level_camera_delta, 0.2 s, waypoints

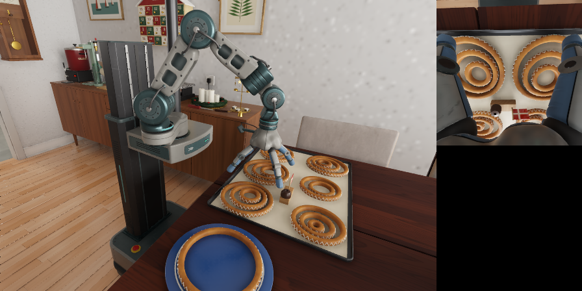R 173 403 692, 0 100 0, 96 0 27, 160, tips 0 -122 139, 121 0 140, 0 120 141, -121 0 139. Base. Camera 478, 2 41 91, 100 -4 0

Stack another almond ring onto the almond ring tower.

R536522579500505500500t500500500i499500500m500501499r500500500 B500500500
